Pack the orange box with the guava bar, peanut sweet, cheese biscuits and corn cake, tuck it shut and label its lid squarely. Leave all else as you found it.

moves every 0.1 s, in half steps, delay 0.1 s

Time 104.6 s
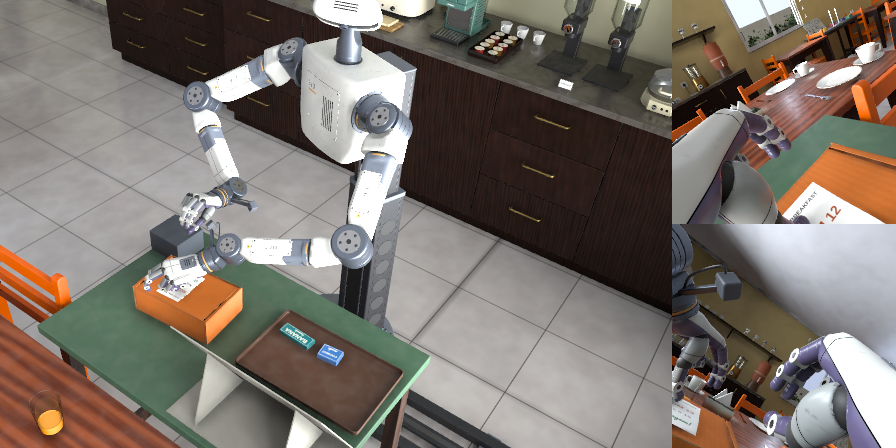C538 R416818646452544424477410463019t515530624i523564625m506564626r490540566l479539560e414775754 L406830598449586503578545543068t512497621i524415625m507414625r490460566l479461560e530784591

L522514537t503494502
L512526524t503493502
L505528509t502496502
L501526502t502500502
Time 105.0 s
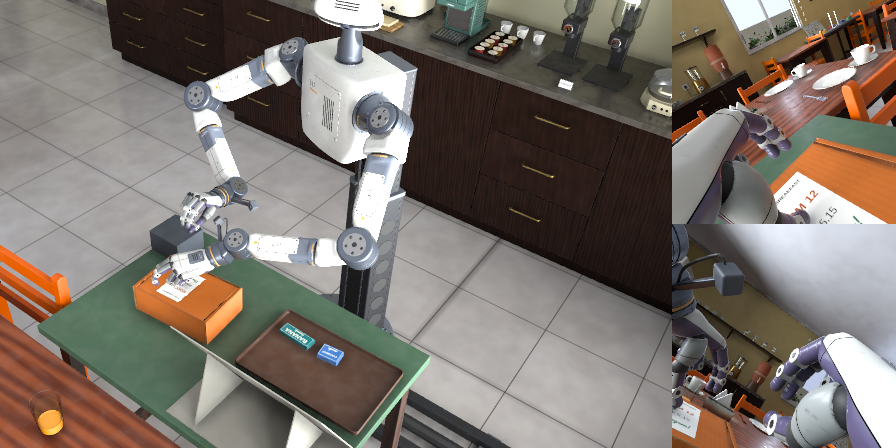C538 R417817646452544424477410463019t515530624i523564625m506564626r490540566l479539560e414774754 L410831603449586502578546542060t514489623i524415625m507414625r490460566l479461560e533787592

Lt502504502
L496520499t502506501
L497504505t502509501e501500497
L503488516t502510500
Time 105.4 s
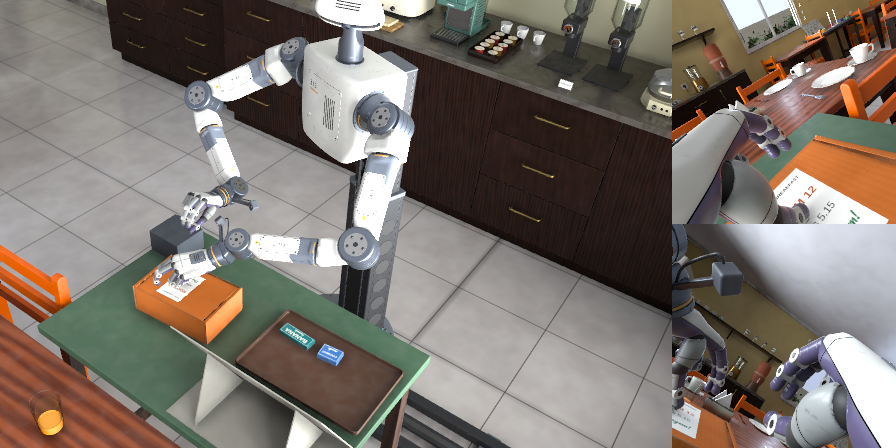C538 R417817646452544424477410463019t515530624i523564625m506564626r490540566l479539560e414774754 L411831604449586502579545542056t514486624i524415625m507414625r490460566l479461560e533787592

L514486531t502511500
L526494542t500506500
L524512536t499499500
L513526521t499496500
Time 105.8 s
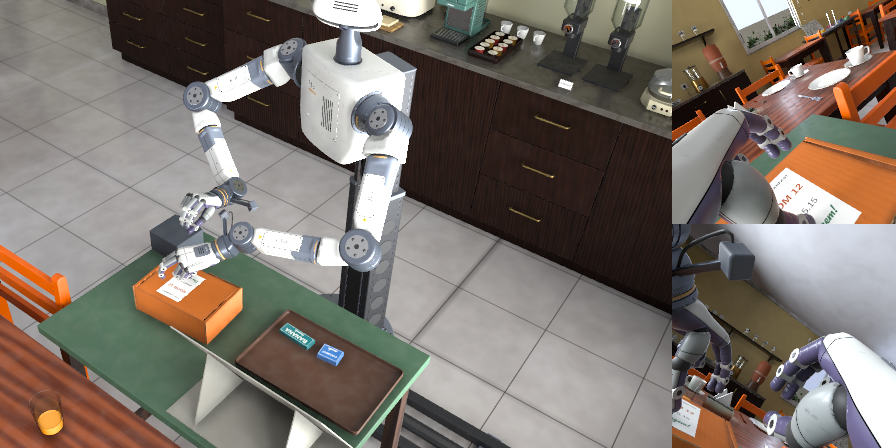C538 R417818646452544424477410463019t515530624i523564625m506564626r490540566l479539560e414775754 L414830610449586502578545542067t516496625i524415625m507414625r490460566l479461560e535788592

L502528508
L498528501t500499500
L496526499
L495526497
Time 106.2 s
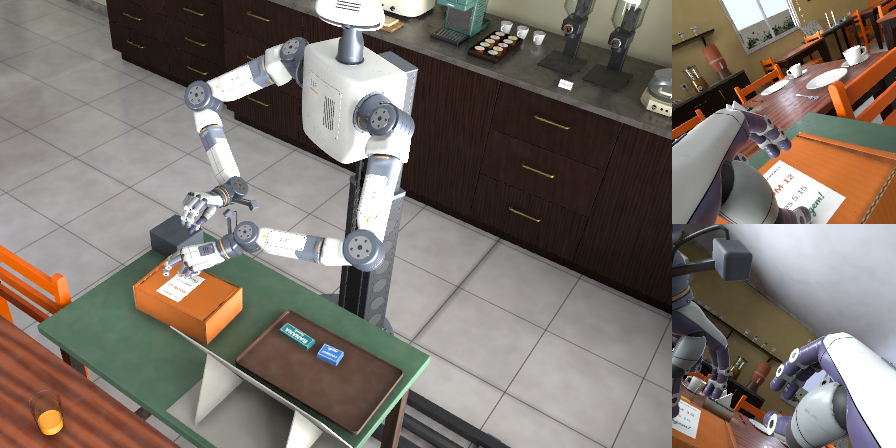C538 R417817646452543424477410463019t515530624i523564625m506564626r490540566l479539560e414775754 L416831612449586503578545542059t515488624i524415625m507414625r490460566l479461560e537790594

L495524497t500505500
Lt500507500
Lt500508500
Lt500510501
Lt500510501
R493498498t500488500i500512500m500513500 L497502497t500511501
R487488500t500485500i500516500m500516500 L499470498t500512500e501482485
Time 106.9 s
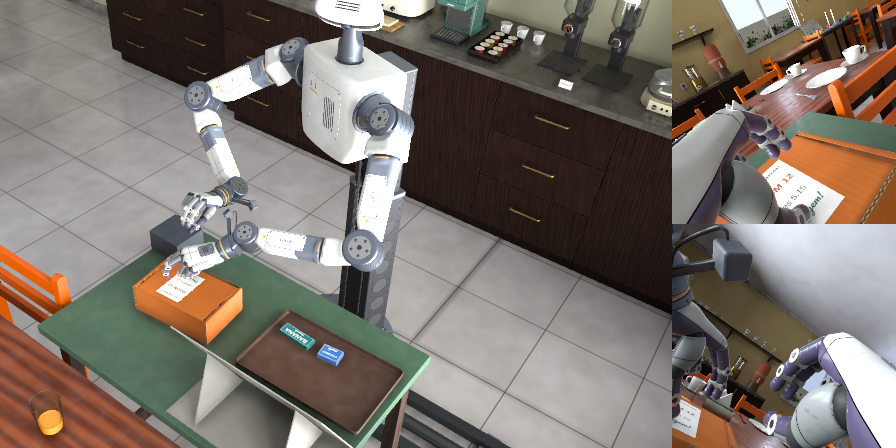C538 R417817646452544424477410463020t515529624i523564625m506564626r490540566l479539560e414775754 L415832612449586503579545542057t515487624i524415625m507414625r490460566l479461560e537790594

R484480503 L515438493t499513500
R485476507 L543420482t500502500
R490476507 L572426475t500495500
R491474505 L584434469t500494500
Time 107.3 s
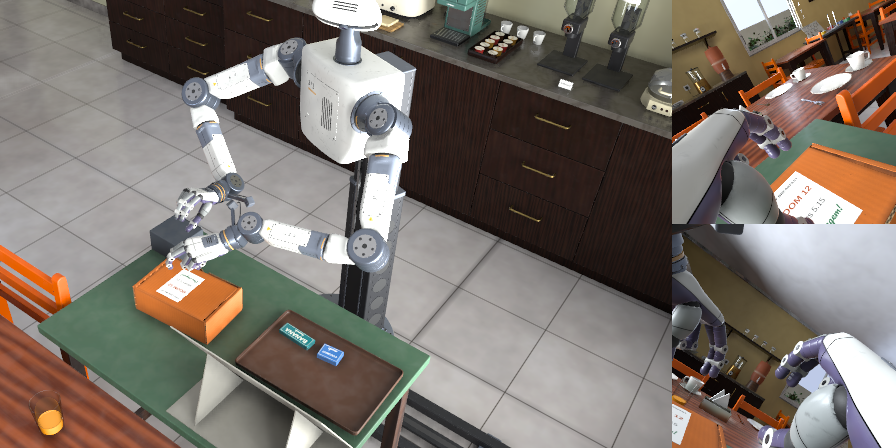C538 R414814647452544424477410463049t515515624i524579625m506579626r490540566l479539560e413772756 L420820610449586502578545542068t515497624i524415625m507414625r490460566l479461560e540784589

R489476504 L587440464t500496500
R487478504 L586442462t500498500e588432461
R489484504 L571452471
R495490504 L540474487
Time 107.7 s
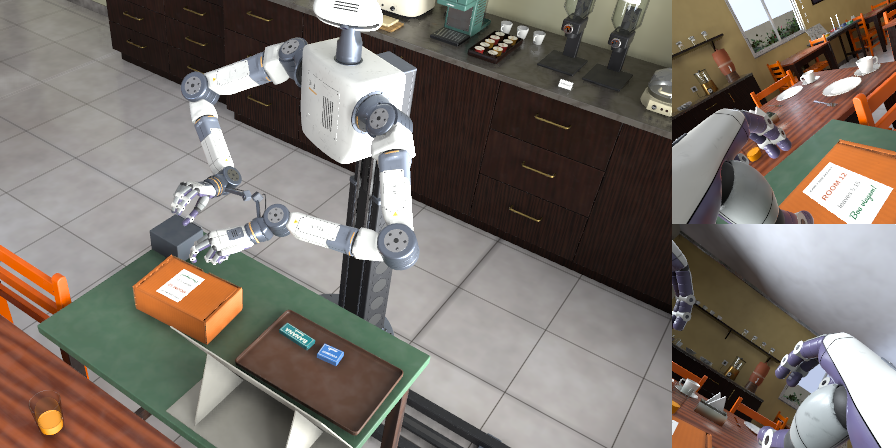C538 R412809647452544424477410463050t515515624i524579625m506579626r490540566l479539560e412769759 L438808603449586502578546542063t515492624i524415625m507414625r490460566l479461560e557774581

hold
hold
hold
L497500499
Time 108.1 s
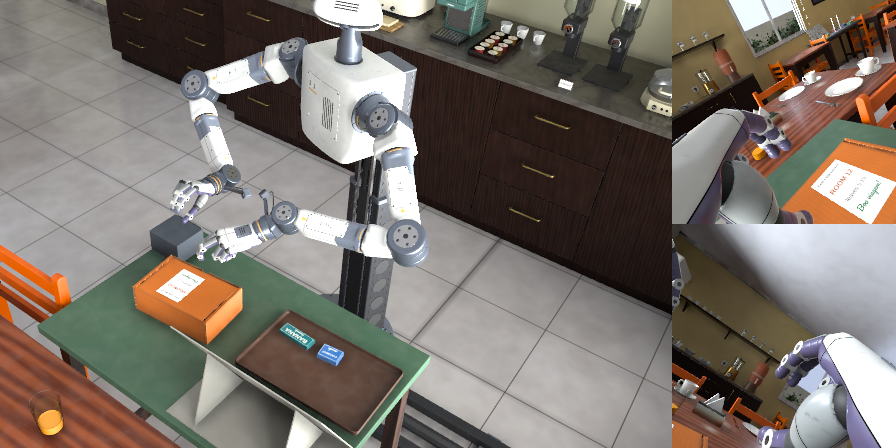C538 R411808648452544424477410463050t515515624i524579625m506579626r490540566l479539560e412768759 L441806602449586502578546542063t515492624i524415625m507414625r490460566l479461560e562769579

hold
hold
R502502499
hold
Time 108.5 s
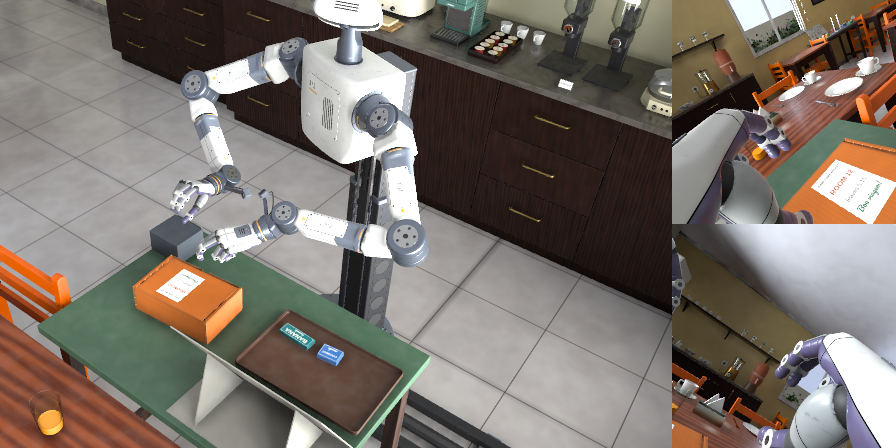C538 R412808648452544424477410463050t515515624i524579625m506579626r490540566l479539560e412768759 L441806602449586502578546542063t515492624i524415625m507414625r490460566l479461560e562769579

hold
hold
hold
hold
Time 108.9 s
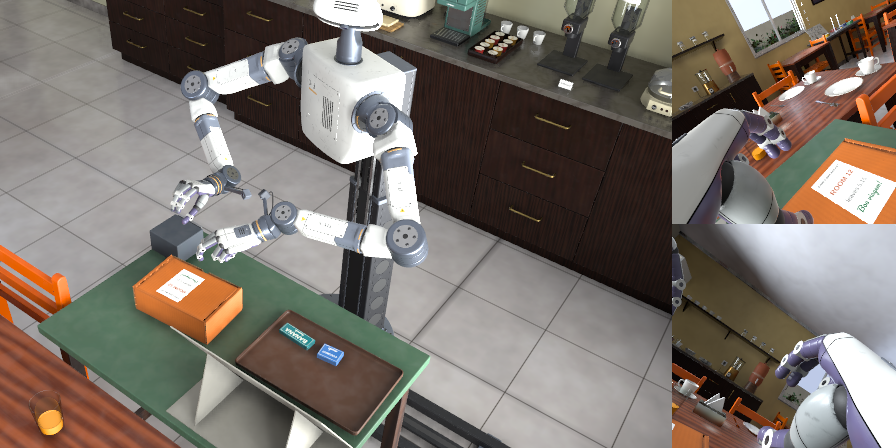C538 R412808648452544424477410463050t515515624i524579625m506579626r490540566l479539560e412768759 L441806602449586502578546542063t515492624i524415625m507414625r490460566l479461560e562769579

hold
hold
hold
hold
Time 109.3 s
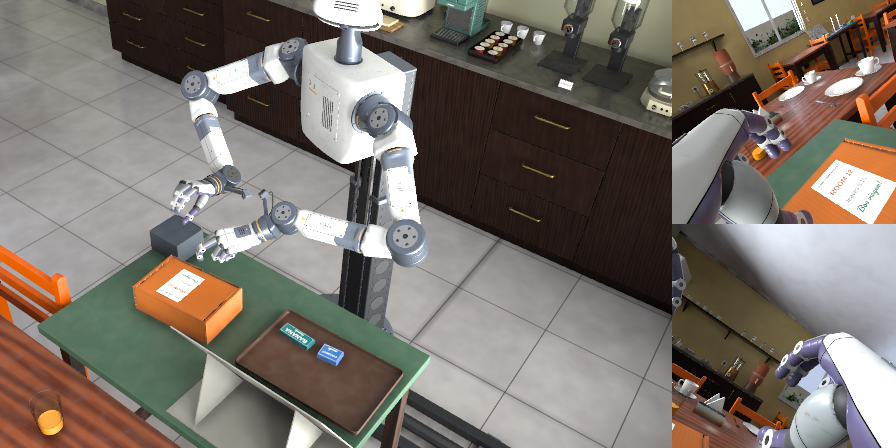C538 R412809648452544424477410463050t515515624i524579625m506579626r490540566l479539560e412768759 L441806602449586502578546542063t515492624i524415625m507414625r490460566l479461560e562769579

done
